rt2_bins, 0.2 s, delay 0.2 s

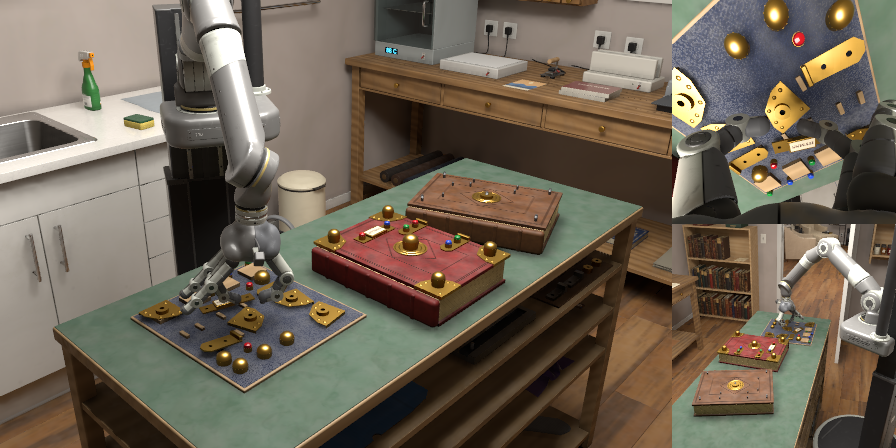R 673 -15 915, 0 -7 -100, -8 -99 7, 32, tips 0 -30 158, 30 121 160, 0 26 159, -30 122 160. Base. Camera 1832 -203 1616, -87 27 -42, 30 95 0

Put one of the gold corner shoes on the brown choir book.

0 128 128 128 128 128 128 211 128 129 129 128 129 128 128 129 129 128 127 130 128 128 128
